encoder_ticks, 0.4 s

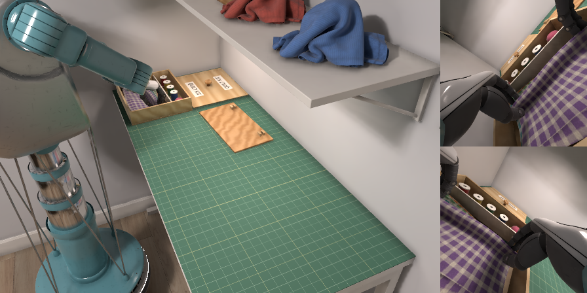R joints 52 -1 -97 71 4 -83 114, 465 34 851, 19 4 -98, 92 -35 16, 20, tips 15 29 124, 21 64 125, 4 64 125. L joints 17 22 -23 85 21 -44 -2, 527 224 850, 18 4 -98, -92 35 -16, 20, tips 15 -29 125, 21 -64 126, 4 -64 125. Torso joints 422. Base. Camera -237 -1108 1587, 54 59 -59, 72 -70 -4
2635,2035,948,2859,2093,1109,3341,20,15,29,124,21,64,125,4,64,125,2240,2301,1792,3013,2289,1550,2026,20,15,-29,125,21,-64,126,4,-64,125,422,0,0,2048

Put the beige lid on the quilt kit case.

2650,2045,965,2874,2115,1103,3316,21,15,29,124,21,65,125,4,64,125,2265,2295,1790,3013,2292,1526,2027,20,15,-29,125,21,-65,126,4,-64,126,422,0,0,2048
